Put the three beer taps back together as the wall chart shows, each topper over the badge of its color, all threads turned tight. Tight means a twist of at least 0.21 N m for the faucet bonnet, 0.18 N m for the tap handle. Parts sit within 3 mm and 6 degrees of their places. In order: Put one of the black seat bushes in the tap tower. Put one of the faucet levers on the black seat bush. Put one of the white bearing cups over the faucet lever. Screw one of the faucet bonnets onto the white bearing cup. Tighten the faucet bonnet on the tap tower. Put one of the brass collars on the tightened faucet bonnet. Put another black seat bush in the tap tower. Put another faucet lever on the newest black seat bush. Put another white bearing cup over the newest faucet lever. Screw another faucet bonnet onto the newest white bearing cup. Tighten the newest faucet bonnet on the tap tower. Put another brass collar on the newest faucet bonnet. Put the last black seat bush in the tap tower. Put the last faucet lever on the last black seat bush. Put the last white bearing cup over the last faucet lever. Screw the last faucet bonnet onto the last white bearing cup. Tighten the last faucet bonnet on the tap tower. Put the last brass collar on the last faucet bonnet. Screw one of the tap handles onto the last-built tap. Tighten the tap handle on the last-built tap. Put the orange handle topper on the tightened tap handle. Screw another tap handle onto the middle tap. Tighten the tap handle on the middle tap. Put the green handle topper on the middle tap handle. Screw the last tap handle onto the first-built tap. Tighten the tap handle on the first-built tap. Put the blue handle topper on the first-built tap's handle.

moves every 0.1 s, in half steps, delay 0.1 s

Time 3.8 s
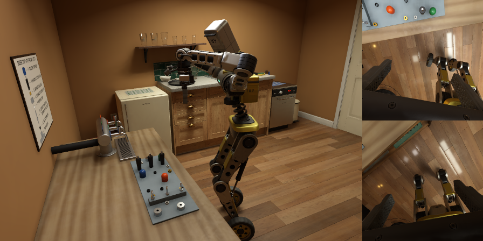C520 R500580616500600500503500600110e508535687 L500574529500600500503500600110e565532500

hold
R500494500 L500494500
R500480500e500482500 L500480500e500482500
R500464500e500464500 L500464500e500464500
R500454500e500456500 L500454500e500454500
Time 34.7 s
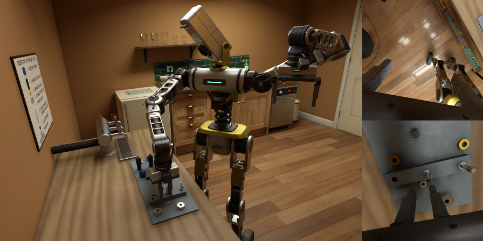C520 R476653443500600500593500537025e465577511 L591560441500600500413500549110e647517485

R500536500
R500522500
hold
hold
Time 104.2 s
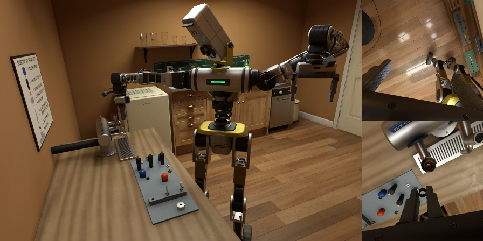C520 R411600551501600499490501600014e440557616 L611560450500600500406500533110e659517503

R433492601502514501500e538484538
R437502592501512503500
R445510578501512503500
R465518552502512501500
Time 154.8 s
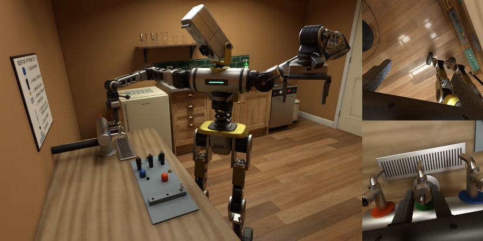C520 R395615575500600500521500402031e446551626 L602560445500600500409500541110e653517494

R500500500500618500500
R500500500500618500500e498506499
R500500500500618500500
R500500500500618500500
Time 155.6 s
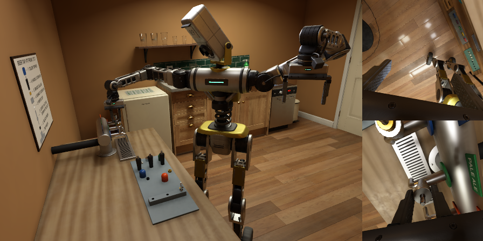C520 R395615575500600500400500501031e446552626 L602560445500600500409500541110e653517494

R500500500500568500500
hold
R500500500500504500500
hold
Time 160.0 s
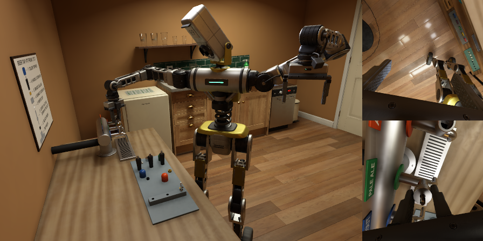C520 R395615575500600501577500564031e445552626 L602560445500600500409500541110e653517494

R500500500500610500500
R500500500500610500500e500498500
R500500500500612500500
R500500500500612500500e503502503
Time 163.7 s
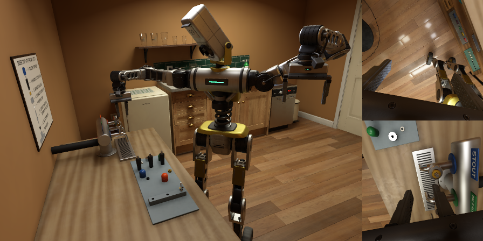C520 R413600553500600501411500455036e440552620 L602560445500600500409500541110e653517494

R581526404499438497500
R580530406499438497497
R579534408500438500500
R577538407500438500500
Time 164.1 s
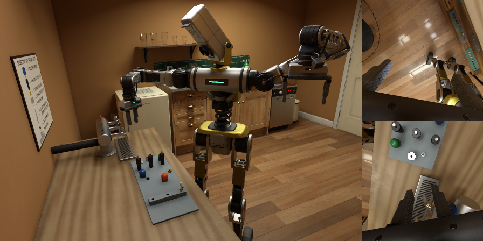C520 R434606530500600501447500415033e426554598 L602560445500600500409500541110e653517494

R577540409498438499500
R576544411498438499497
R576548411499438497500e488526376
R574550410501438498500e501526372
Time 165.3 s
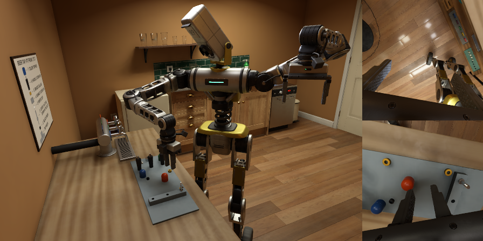C520 R483642473500600501578500438030e439574525 L602560445500600500409500541110e653517494

R535540453498438499500
R519524473498442499500
R507512488500464500500
hold
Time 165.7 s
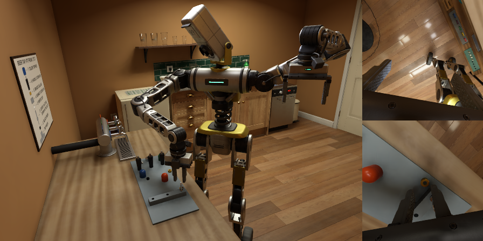C520 R490649465500600500597500474030e446576518 L602560445500600500409500541110e653517494

hold
hold
hold
R503520503
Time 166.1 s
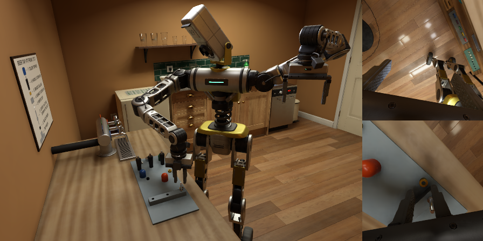C520 R490650464500600501598500479030e446576518 L602560445500600500409500541110e653517494

R505540504498500499500
R505546504
R501538503
R501522503
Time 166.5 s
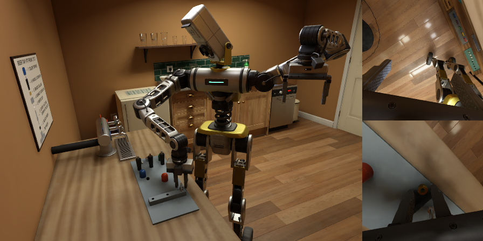C520 R491659465500600500598500479030e448581518 L602560445500600500409500541110e653517494

hold
R500500500
hold
R498500499500500500470
hold
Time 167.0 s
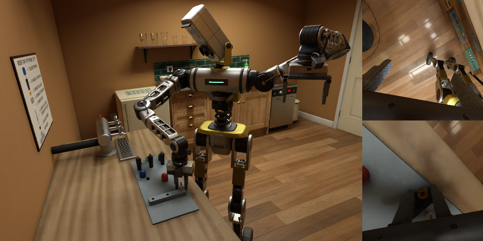C520 R491660465500600500598500479029e448581518 L602560445500600500409500541110e653517494

hold
hold
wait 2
R498486506500484500500
R493470514500470500500
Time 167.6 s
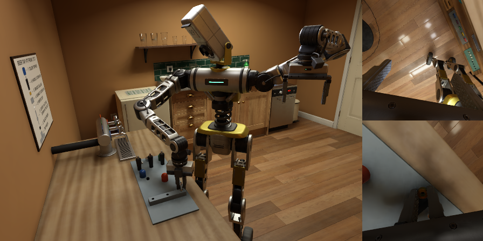C520 R491658465500600500599500484017e447580519 L602560445500600500409500541110e653517494

R478454541500466500500e459462523
R462444567500464500500
R448442587500464500500
R440442597502464501500
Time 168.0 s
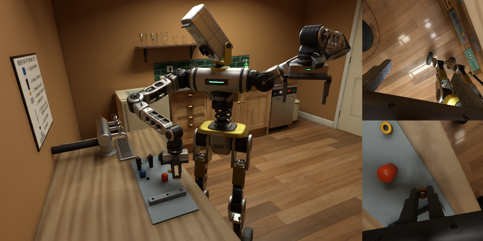C520 R483647478500600499599500511017e435572529 L602560445500600500409500541110e653517494

R435444600502466501500
R433446601502466501500
R430448602502464501500
R429450599502464501500
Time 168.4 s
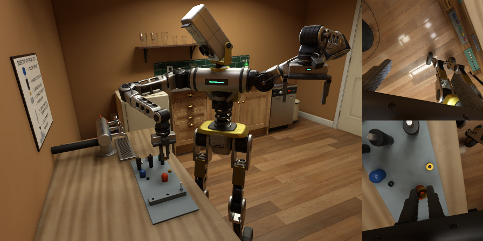C520 R468635500500600499593501537017e422562554 L602560445500600500409500541110e653517494

R425452598502464501500
R423452597503464499500
R421452597503466499500
R420452594502466501500
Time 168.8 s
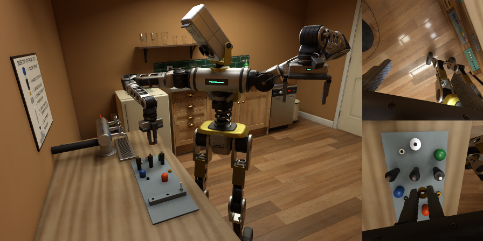C520 R451624521500600500580500560017e422556586 L602560445500600500409500541110e653517494

R418452593502464501500
R416452593500464500500e559496622
R415454590500464500500e565504605
R412454587502464501500e560506584
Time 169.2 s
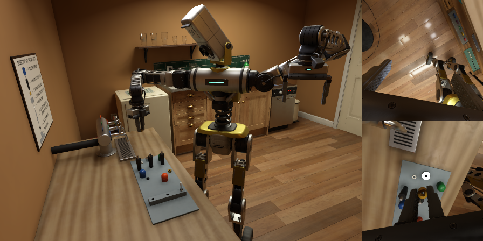C520 R433614541500600499561500579017e435555614 L602560445500600500409500541110e653518494

R410454586502464501500e553504564
R408456585502464501500e543504546
R409456584502464501500e530506528
R409454579501464503500e518504515
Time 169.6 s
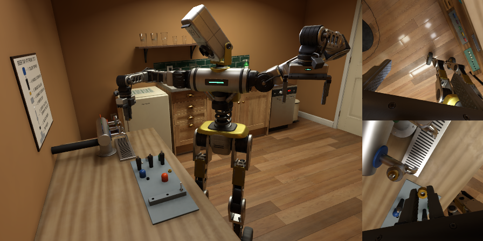C520 R413603560501600500537500593017e444556625 L602560445500600500409500541110e653517494

R411458572499464502500e508500507
R421466564500464500500e498490499
R441476544502464501500e494480498
R463484525501466503500e491484495
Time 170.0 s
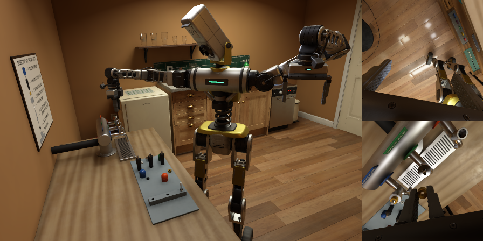C520 R397596574501600499511501599017e445554626 L602559445500600500409500541110e654517494

R482492508501480503500e500492496
hold
hold
R500500500
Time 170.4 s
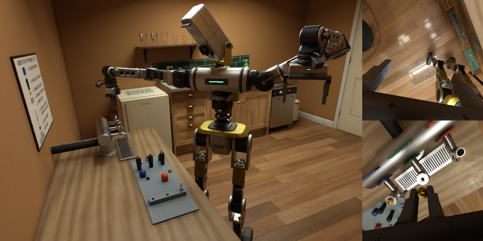C520 R395595575500600500502500600017e445553625 L602560445500600500409500541110e654517494

R500502500
R500514500
R500528500
R498538499
R500542500500498500500
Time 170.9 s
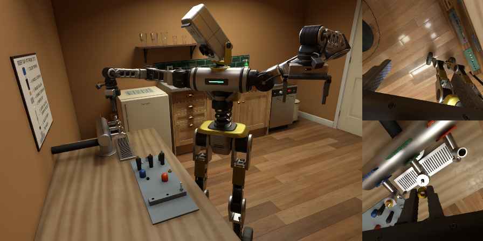C520 R395599575500600500502500600017e445553626 L602560445500600500409500541110e654517494

R500536500
R500526500500500500500
R500514500
hold
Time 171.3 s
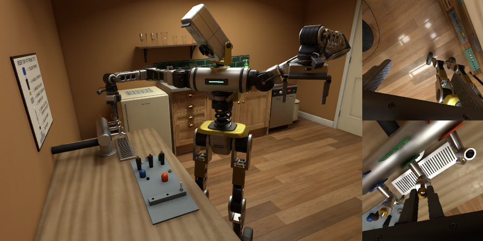C520 R395606575500600500502500600017e446553626 L602560445500600500409500541110e654517494

hold
hold
R500508500
R500518500
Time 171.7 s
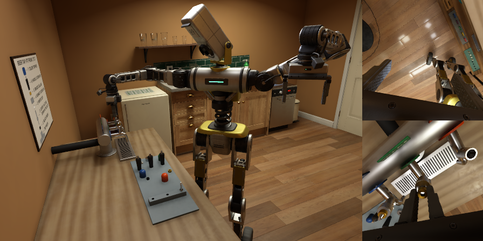C520 R395607575500600500502500600017e446553626 L602560445500600500409500541110e654517494

R500522500
R500518500e498506499
R500510500e500508500
hold
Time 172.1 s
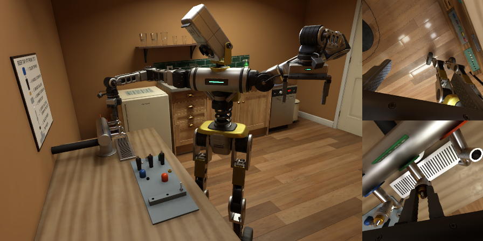C520 R395611575500600500502500600017e446554626 L602560445500600500409500541110e653517494

hold
hold
R500502500500500500511
hold
R500500500
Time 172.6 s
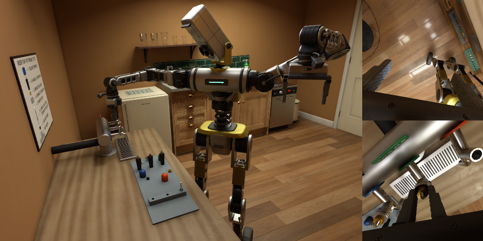C520 R395611575500600500502500600028e446554626 L602560445500600500409500541110e653517494

hold
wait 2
R500484500500502500500
R501466496500506500500
R515450478500508500500
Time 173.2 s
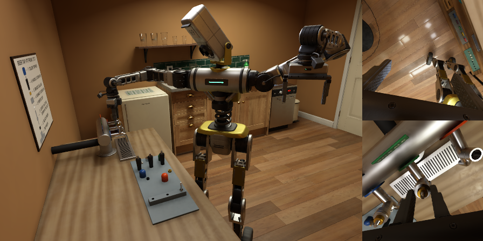C520 R395608575500600500503500600028e446554626 L602560445500600500409500541110e653517494

R529444451500506500500
R546460423500506500500
R560486401500506500500e464502465
R565506394501506498500e455506454
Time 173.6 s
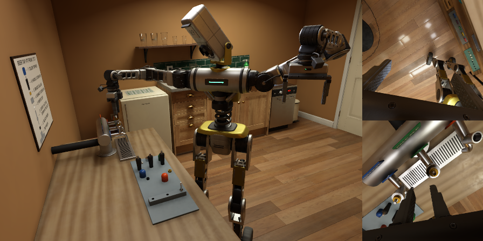C520 R402599562500600500508500600028e440553621 L602560445500600500409500541110e653517494

R565520394501506498500e454502445
R565532394500506500500
R564540396500506500500
R563548400498508499500
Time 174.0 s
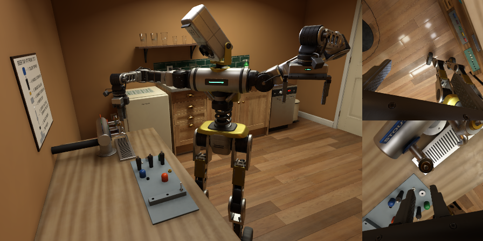C520 R417604539500600501513499599028e430553607 L602560445500600500409500541110e653517494

R562556402498508499500
R559560405498506499500
R556566408498506499500
R555572410500508500500e477516395
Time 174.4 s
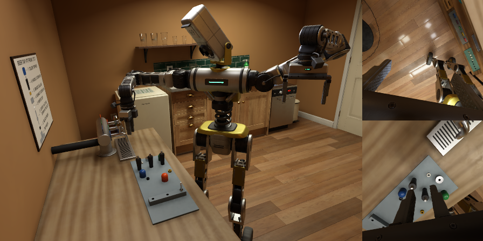C520 R431617517500600500518500598028e422557586 L602560445500600500409500541110e653517494

R554576413500508500500e487520391
R549578414497506501500e498532397
R546584421498506499500
R540584432498506499500
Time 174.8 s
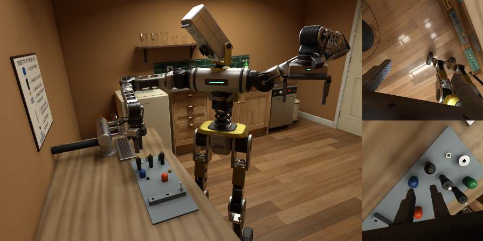C520 R443634498500600501523499597028e421563562 L602559445500600500409500541110e653517494

R534578444499506502500
R520558463499506502500
R509538482498506499500
R502518494498504499500
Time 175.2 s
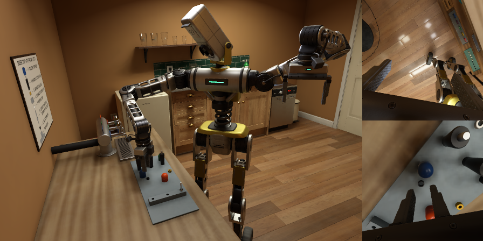C520 R450649488500600501527499596028e425570551 L602560445500600500409500541110e653517494

hold
R498500499
hold
R500504500
R500520500
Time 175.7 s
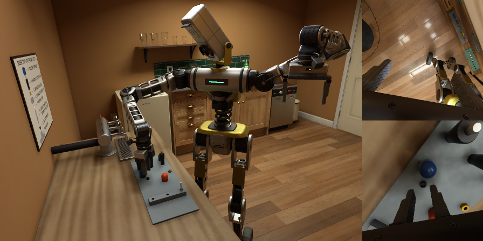C520 R450650487500600500528500596028e425571550 L602560445500600500409500541110e653517494

R500536500
R500540500
R500536500
R502522501
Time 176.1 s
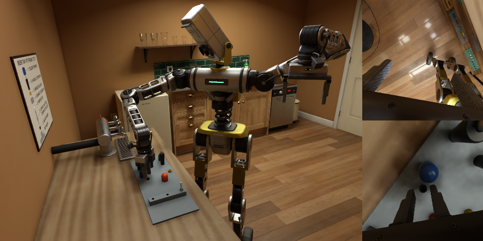C520 R450658487500600500528500596028e426574549 L602560445500600500409500541110e653517494

hold
hold
R500498500500500500482
hold
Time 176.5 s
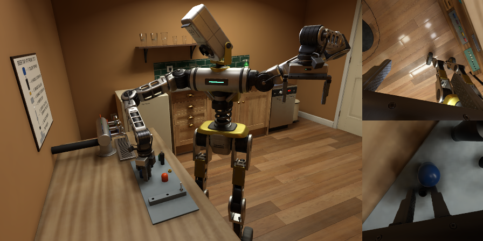C520 R450659487500600500528500596024e426575549 L602560445500600500409500541110e653517494

hold
hold
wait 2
R501486503500502500500
R504466506
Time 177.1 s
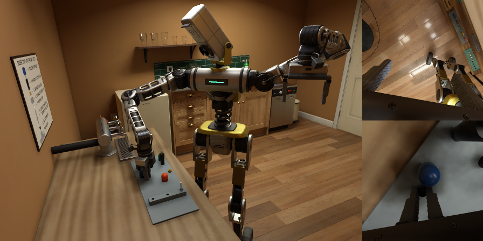C520 R450658487500600500529500596014e426574549 L602560445500600500409500541110e653517494

R518440521500502500500
R529422543
R532418569500502500500
R527422589e481454574
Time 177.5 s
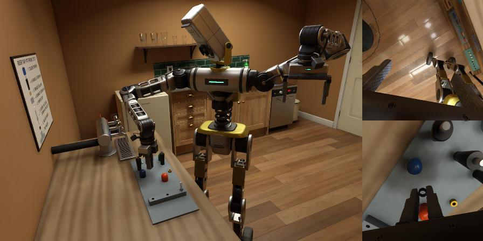C520 R455643497500600499530501595014e422568558 L602560445500600500409500541110e653517494

R510428604e488458596
R494436613503502499500e498464614
R478444616
R466450615503502499500
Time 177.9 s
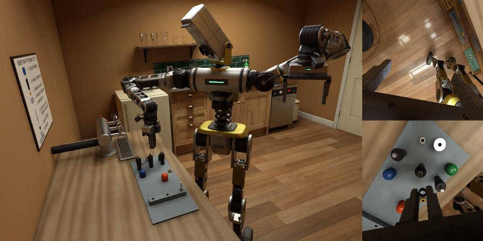C520 R454628520500600499531501595014e422559583 L602560445500600500409500541110e653517494

R454456613
R444460611502502501500
R435462606
R429464604500502500500e593480616
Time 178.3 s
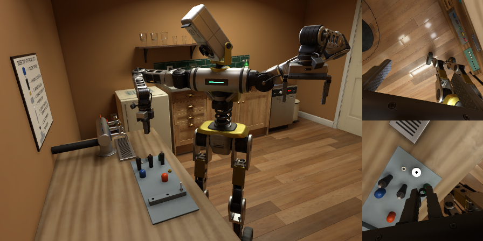C520 R442619544500600500532500595014e436551615 L602560445500600500409500541110e653517494

R422468601e592488592
R419472598502502501500e580490570
R416472595502502501500e564490547
R413472591502502501500e545496529
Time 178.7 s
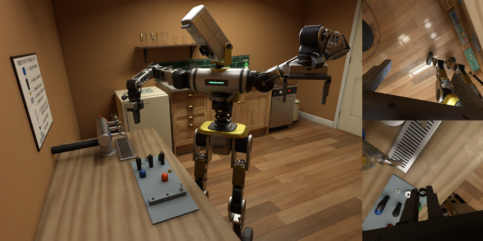C520 R424612566500600499534501594014e453548632 L602559445500600500409500541110e653517494

R409474590502502501500e528496517
R408476587e512500507
R404478586502502501500e498502499
R404480581
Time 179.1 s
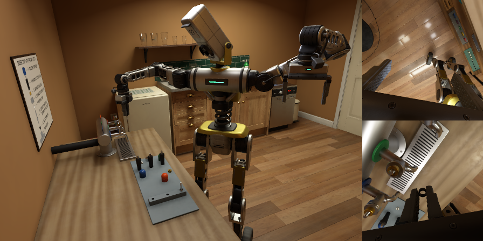C520 R404606586501600500536500593014e457548634 L602560445500600500409500541110e653517494

R408482575
R417486563501502503500
R439490543
R463494525e483506489
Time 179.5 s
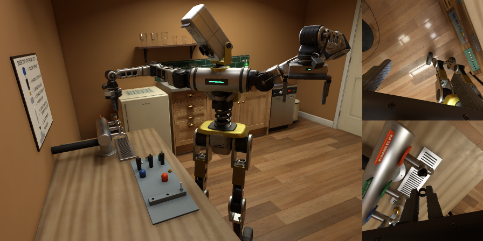C520 R387603599500600499537500593014e452547631 L602560445500600500409500541110e654517494

R482498508502500501500
R494500500
hold
hold
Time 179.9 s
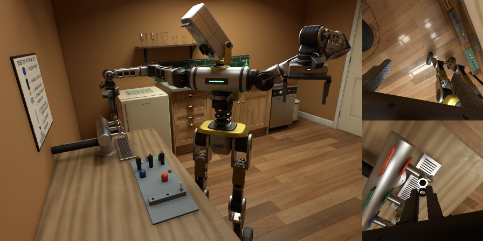C520 R384602601500600500537500593014e451548630 L602560445500600500409500541110e654517494

R500514500
R500528500
R500536500
R500538500
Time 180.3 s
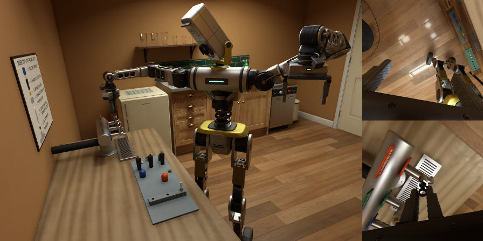C520 R385608601500600500537500593014e450549630 L602560445500600500409500541110e654517494

R500534500
R500526500
R500514500
hold
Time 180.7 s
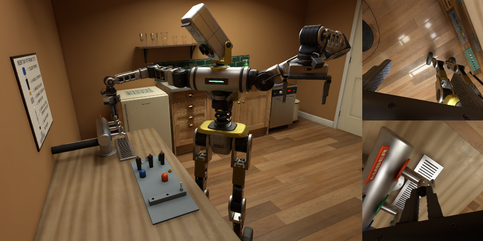C520 R384613601500600500537500593014e450549630 L602560445500600500409500541110e654517494

hold
R500500500500500500511
hold
hold
hold
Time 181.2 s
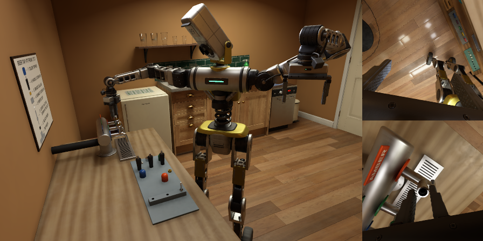C520 R384613601500600500537500593025e450549630 L602560445500600500409500541110e654517494

hold
hold
R503484499
R510470495500502500500
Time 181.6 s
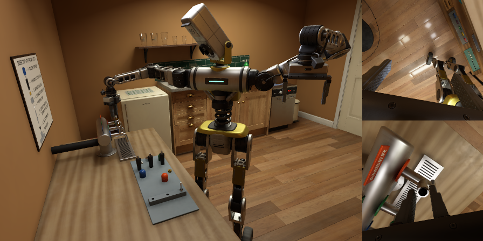C520 R385613601500600500537500593025e450549630 L602560445500600500409500541110e654517494

R541470481e527500519
R575480464
R594498443
R601518429501502498497e534494519
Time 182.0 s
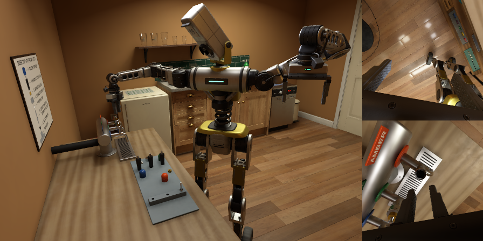C520 R396608595499600500538500593025e458548634 L602560445500600500409500541110e654517494

R598528419e517504511
R596530414e500502500
R592530408e482500491
R588532407498502499500e465506480
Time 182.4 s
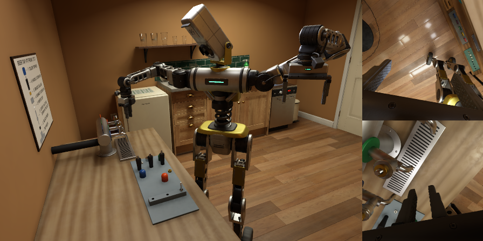C520 R418613577500600501539499592022e458548634 L602560445500600500409500541110e653517494

R584530401e443508464
R582528400e427508449
R578528399e414516427
R574526398499502497497
